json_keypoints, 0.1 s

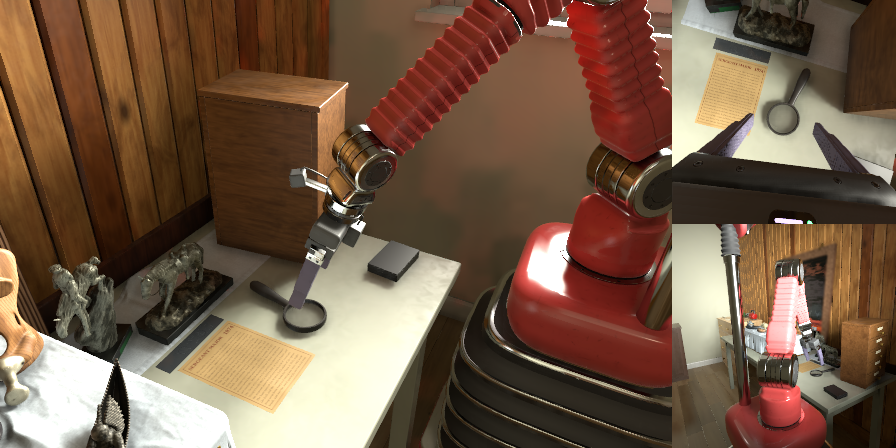R 493 346 839, 33 3 -94, 13 -99 1, 110. Camera 124 983 1416, 38 -76 -53, -89 -46 2
{"arm": {"points": [453.7, 342.6, 951.9, 484.9, 411.0, 837.9, 501.3, 281.6, 839.4]}}

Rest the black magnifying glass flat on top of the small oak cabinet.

{"arm": {"points": [453.8, 341.5, 944.8, 485.2, 410.5, 831.2, 502.2, 281.2, 832.2]}}
